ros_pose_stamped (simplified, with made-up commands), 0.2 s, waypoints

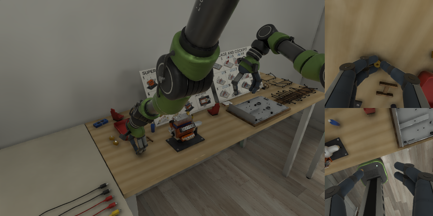R 444 -267 1011, 0 0 -100, -24 -97 0, 65, tips 0 -42 145, 12 40 146, -12 40 146. L 587 207 796, 0 0 -100, 96 26 0, 3, tips 0 11 144, 12 -10 146, -12 -9 146. Base. Camera -102 480 1421, 75 -44 -50, -52 -85 -3
right_pose: {position: {x: 0.4440, y: -0.2671, z: 1.0110}, orientation: {x: 0.993, y: -0.121, z: 0.000, w: 0.002}}
right_gripper: {position: 0.0648}
right_thumb: {thumb_x: 0.0000, thumb_y: -0.0418, thumb_z: 0.1451}
right_index: {index_x: 0.0115, index_y: 0.0403, index_z: 0.1464}
right_middle: {middle_x: -0.0115, middle_y: 0.0400, middle_z: 0.1463}
left_pose: {position: {x: 0.5868, y: 0.2069, z: 0.7959}, orientation: {x: -0.607, y: -0.795, z: -0.001, w: 0.000}}
left_gripper: {position: 0.0031}
left_thumb: {thumb_x: 0.0000, thumb_y: 0.0108, thumb_z: 0.1444}
left_index: {index_x: 0.0115, index_y: -0.0101, index_z: 0.1458}
left_middle: {middle_x: -0.0115, middle_y: -0.0087, middle_z: 0.1458}
base: {forward: 0.0000, left: 0.0000, turn_left: 0.000}

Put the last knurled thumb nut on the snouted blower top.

right_pose: {position: {x: 0.4442, y: -0.2669, z: 1.0111}, orientation: {x: 0.993, y: -0.121, z: 0.000, w: 0.002}}
right_gripper: {position: 0.0654}
right_thumb: {thumb_x: 0.0000, thumb_y: -0.0420, thumb_z: 0.1451}
right_index: {index_x: 0.0115, index_y: 0.0407, index_z: 0.1464}
right_middle: {middle_x: -0.0115, middle_y: 0.0403, middle_z: 0.1463}
left_pose: {position: {x: 0.5853, y: 0.2084, z: 0.8027}, orientation: {x: -0.607, y: -0.795, z: 0.000, w: 0.002}}
left_gripper: {position: 0.0000}
left_thumb: {thumb_x: 0.0000, thumb_y: 0.0074, thumb_z: 0.1431}
left_index: {index_x: 0.0115, index_y: -0.0078, index_z: 0.1451}
left_middle: {middle_x: -0.0115, middle_y: -0.0066, middle_z: 0.1451}
base: {forward: 0.0001, left: -0.0001, turn_left: 0.000}
